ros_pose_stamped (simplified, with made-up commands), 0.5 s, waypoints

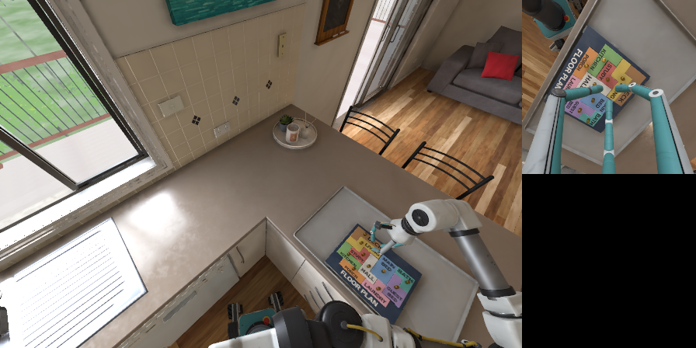R 233 -520 167, 4 3 -100, 60 -80 1, 28, tips 0 -20 200, 18 11 200, -18 10 199. Base. Camera 82 -27 960, 59 -12 -80, -20 -98 -1
pose: {position: {x: 0.2327, y: -0.5197, z: 0.1665}, orientation: {x: -0.948, y: -0.317, z: -0.025, w: 0.006}}
gripper: {position: 0.0281}
thumb: {thumb_x: 0.0000, thumb_y: -0.0201, thumb_z: 0.1998}
index: {index_x: 0.0177, index_y: 0.0105, index_z: 0.1998}
middle: {middle_x: -0.0179, middle_y: 0.0103, middle_z: 0.1992}
base: {forward: 0.0000, left: 0.0000, turn_left: 0.000}

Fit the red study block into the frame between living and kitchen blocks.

finished: true
